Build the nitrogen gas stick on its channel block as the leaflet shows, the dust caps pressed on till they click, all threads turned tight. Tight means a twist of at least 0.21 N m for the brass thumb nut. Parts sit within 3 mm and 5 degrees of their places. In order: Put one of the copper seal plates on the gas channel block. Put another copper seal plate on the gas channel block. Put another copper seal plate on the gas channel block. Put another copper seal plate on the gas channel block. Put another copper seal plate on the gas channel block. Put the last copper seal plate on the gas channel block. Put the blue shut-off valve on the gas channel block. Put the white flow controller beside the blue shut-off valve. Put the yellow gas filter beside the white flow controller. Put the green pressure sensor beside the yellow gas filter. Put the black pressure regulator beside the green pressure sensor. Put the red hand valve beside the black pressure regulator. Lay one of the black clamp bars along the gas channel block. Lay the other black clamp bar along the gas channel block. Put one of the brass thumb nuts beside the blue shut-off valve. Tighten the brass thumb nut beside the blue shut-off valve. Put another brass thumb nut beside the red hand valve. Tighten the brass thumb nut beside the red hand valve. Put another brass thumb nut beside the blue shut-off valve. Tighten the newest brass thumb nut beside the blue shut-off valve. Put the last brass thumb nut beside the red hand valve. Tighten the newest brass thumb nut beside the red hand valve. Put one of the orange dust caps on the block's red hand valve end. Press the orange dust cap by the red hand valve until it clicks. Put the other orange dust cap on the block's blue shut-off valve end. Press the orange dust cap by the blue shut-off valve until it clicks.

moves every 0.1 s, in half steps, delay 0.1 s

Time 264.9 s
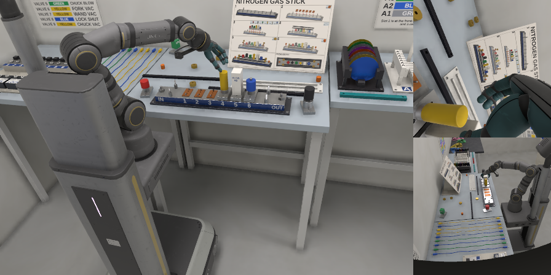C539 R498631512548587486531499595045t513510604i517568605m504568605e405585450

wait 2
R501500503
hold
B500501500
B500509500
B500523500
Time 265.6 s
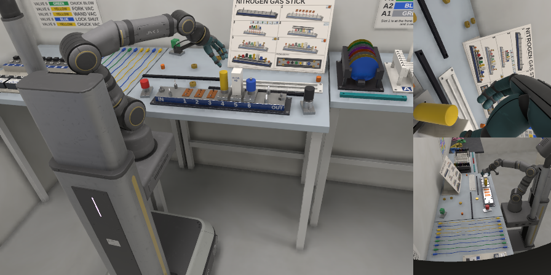C539 R498628512547587486531499595045t513510604i517568605m504568605e404585450

B500540500
B500552501
R496498502 B500558501
B500557501
B500549500
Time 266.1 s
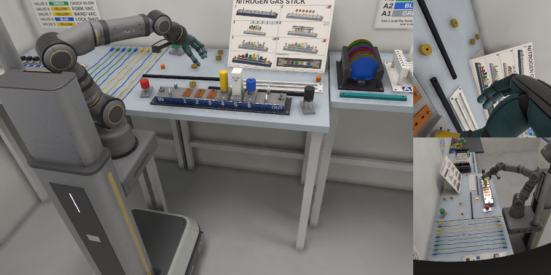C539 R473628519548587486531499595045t513510604i517568605m504568605e380585457

B500535500
B500518500
hold
hold
hold
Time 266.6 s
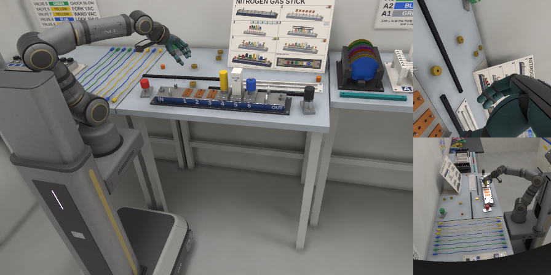C539 R465628522547587486531499595045t513510604i517568605m504568605e372585460

hold
hold
hold
R496506531498490499500
R490510563498480496500
R481518605497468493500
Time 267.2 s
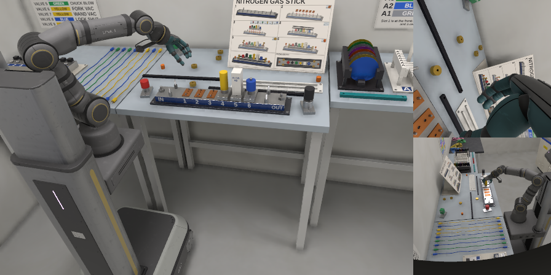C539 R464628522548587486530499595045t513510604i517568605m504568605e372585460

R476522630498460492500
R473526645499454490500
R471528651499452490500
R471528651501450491500
R471528651501450491500
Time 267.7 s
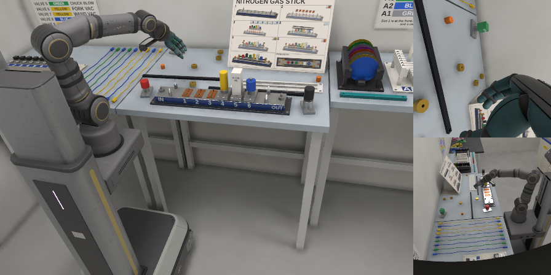C539 R460632548555584499503499600045t513510604i517568605m504568605e381582468

R473526653502450489500
R473526653503452488500
R473526653503452488500
R474526651505450489500
R474526651506450492500
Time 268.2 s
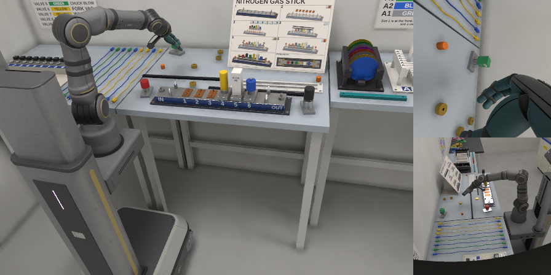C539 R454638580557580519469500595045t513510604i517568605m504568605e388582489

R474526651506450492500
R476526652508450491500
R476526652508450491500
R477526650508450491500
R478526646507452493500
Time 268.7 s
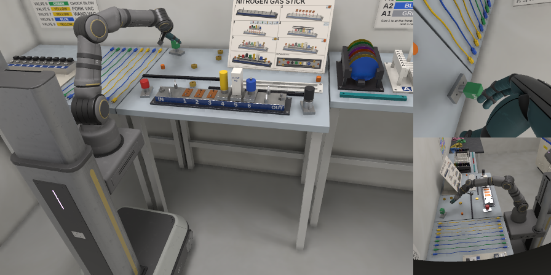C539 R447644615551575543435500576045t513510604i517568605m504568605e396595518

R481524627509458494500
R484518600508466496500
R491510561
R497504529503490499500
hold
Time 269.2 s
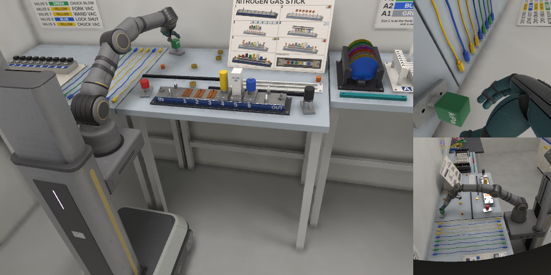C539 R443648638541571557418501558045t513510604i517568605m504568605e405613532

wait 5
R501498498
hold
hold
R499514497
R499528497
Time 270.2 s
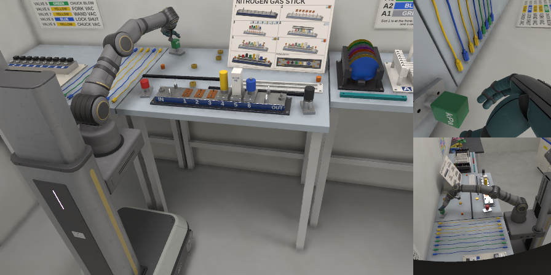C539 R443648638540571558418500557045t513510604i517568605m504568605e405613532

R499542497
R500544500
R500534500
hold
hold
